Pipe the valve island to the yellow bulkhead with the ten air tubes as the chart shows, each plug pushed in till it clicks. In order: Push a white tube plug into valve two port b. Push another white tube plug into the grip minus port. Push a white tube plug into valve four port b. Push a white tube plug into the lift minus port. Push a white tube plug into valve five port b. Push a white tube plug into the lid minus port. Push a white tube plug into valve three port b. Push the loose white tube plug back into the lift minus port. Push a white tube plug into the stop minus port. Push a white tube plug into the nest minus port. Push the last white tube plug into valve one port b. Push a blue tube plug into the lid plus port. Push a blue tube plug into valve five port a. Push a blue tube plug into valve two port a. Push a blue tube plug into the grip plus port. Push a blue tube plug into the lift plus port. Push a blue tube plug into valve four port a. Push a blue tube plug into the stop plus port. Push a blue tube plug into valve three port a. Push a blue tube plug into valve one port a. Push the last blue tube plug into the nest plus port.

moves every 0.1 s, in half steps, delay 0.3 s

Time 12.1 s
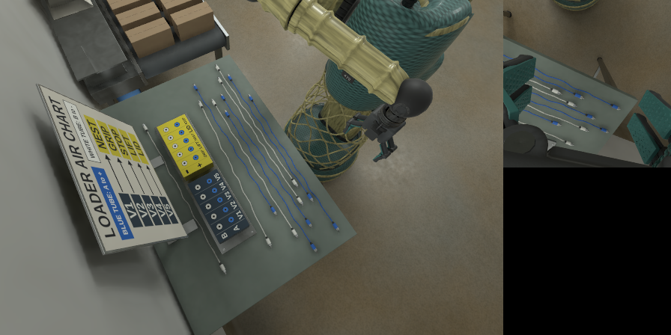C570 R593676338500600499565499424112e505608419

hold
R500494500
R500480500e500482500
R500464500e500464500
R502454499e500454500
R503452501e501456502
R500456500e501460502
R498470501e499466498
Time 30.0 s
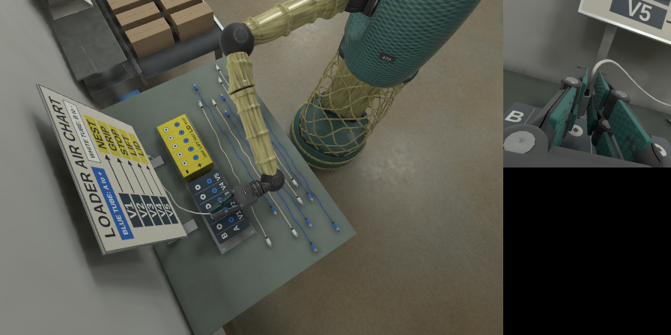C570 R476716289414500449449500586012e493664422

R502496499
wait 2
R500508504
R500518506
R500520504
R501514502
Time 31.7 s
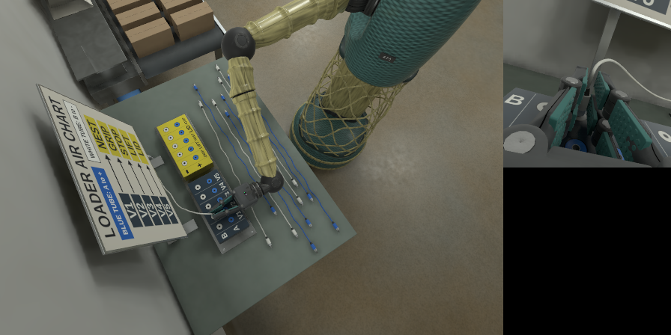C570 R476723290414499449449500586012e494668421

hold
R502500499
hold
hold
R502500499500500500510
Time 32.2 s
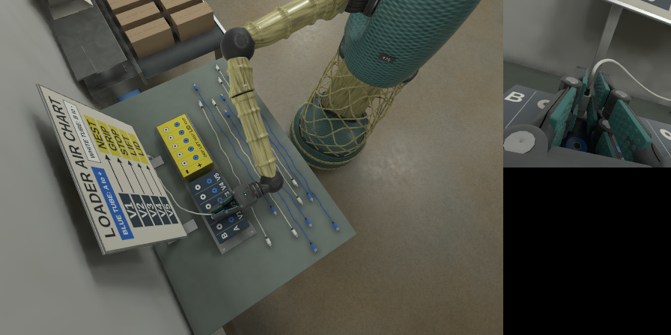C570 R476723290414500449449500586012e494667421

R500500500500500500509
hold
hold
R508496503
R517494510
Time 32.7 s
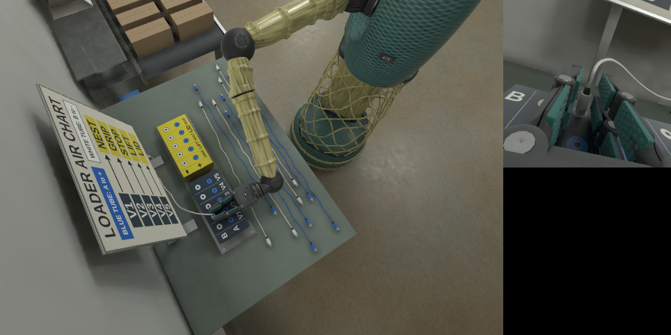C570 R476723290414500449449500586021e494668421

R533486521
R549474529
R559452536500500500513
R559426542
R528418556504496505500
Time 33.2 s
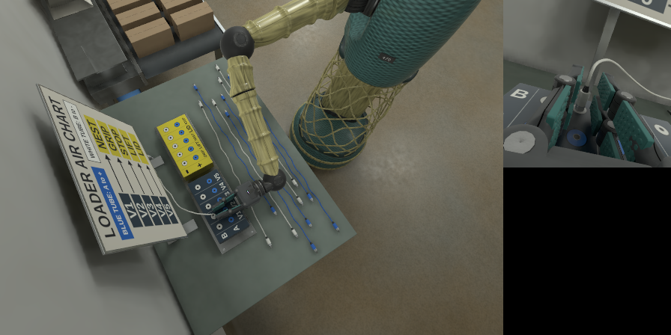C570 R480722292414500449449500586021e493666422

R476432573514486513500
R432458581524476520500
R408480585531470526500
R402494582535466526500
R405498579539464525500
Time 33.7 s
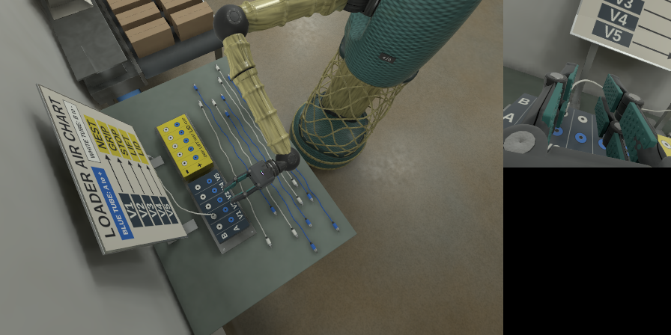C570 R488705306417499444444493583034e486655435

R404496582541464524500
R402498582542466523500e486486662
R407500578543468521500
R417500572540472518500e503494625
R423498565537476515500e507492599
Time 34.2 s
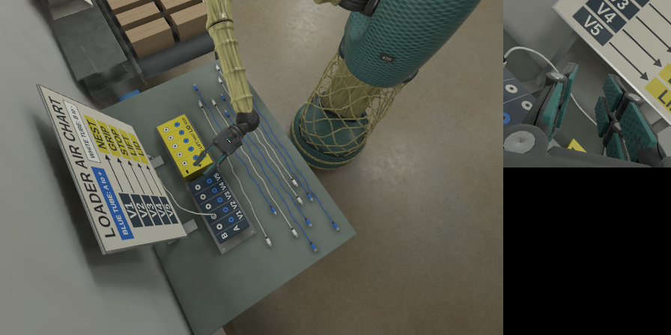C570 R463702328438504422429455554034e475644477

R433498557531480513500e509484568
R440496549528484510500e511470545
R446498547526486511500e511464532
R449498543526488511500e512452519
R448498541525490509500e515432500
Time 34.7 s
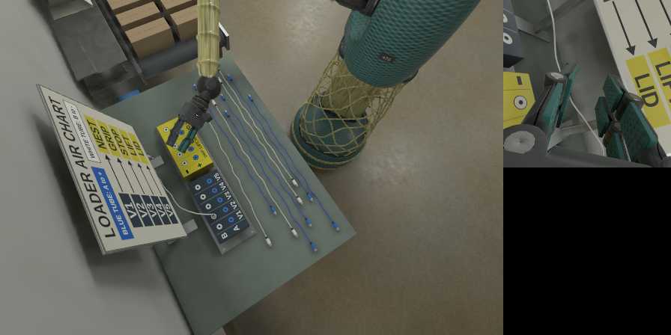C570 R441702347456525414430430515034e476642507

R443498546528490510500e523398477
R437498552533492512500e531378456
R425498553539492514500e540370429
R413506550542492513500e540382399
R407518533542494513500e533414378
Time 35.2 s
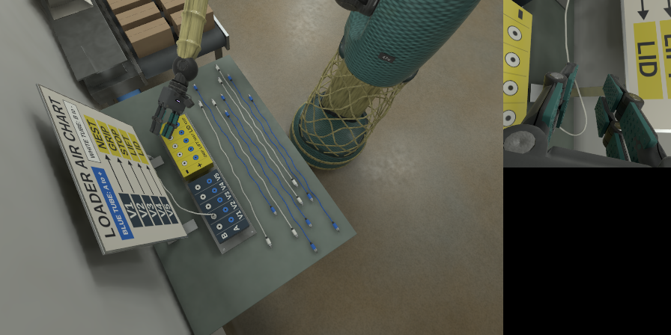C570 R425703360464542417437423489034e480627511

R412534502537496510500e518462362
R426546475525498509500e504506370
R446548460
R464542465504502500500
R480526478
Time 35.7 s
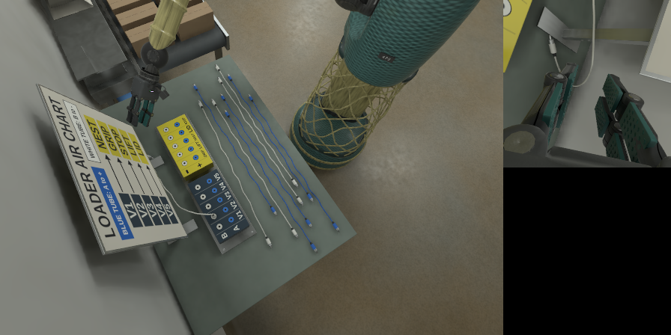C570 R402707371464565433448426457034e487603486

R494510485
R502500490
hold
hold
hold
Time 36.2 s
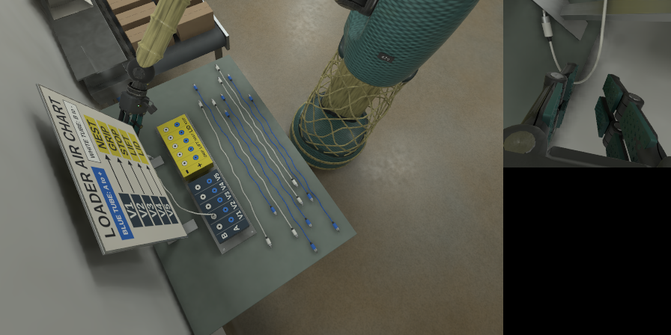C570 R392716364463568436448428453034e486610470

hold
R498508494497496499496
R491518489494492496500
R483530485490486491500
R483530479486482487500
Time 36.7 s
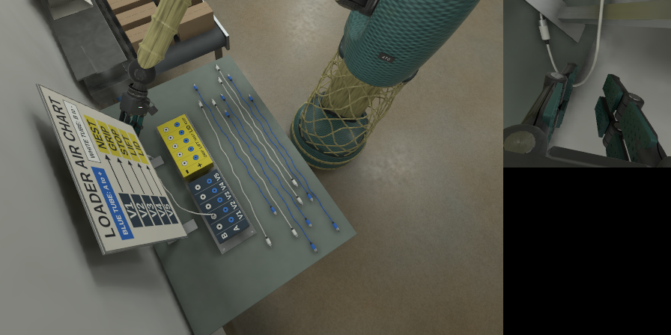C570 R393715362463568437449428453034e486610470

R484524478489484489500
R489520479493490494500
R494514481495494498500
R499510487
R503500492
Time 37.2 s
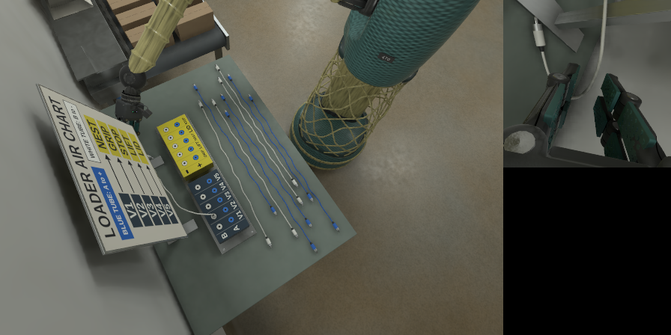C570 R388722358477565427449428453030e479627472

hold
R507496497
R508498499500502500470
hold
hold
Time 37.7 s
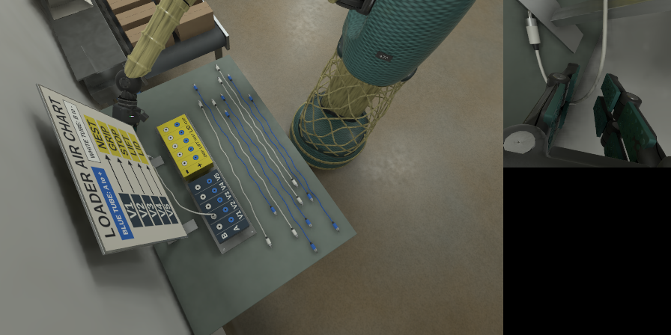C570 R386725355479563425449428453030e479631470

hold
hold
hold
hold
hold
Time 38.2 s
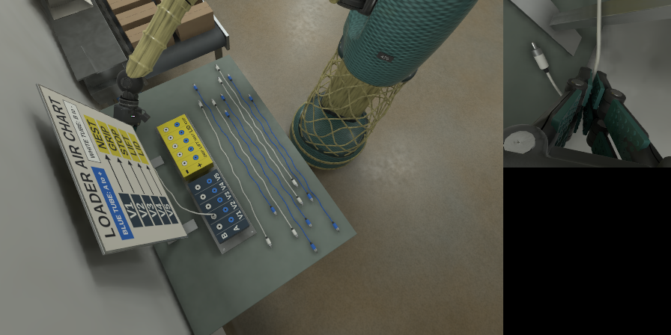C570 R388724355479563426449428453003e479631471

hold
hold
hold
hold
R508492494
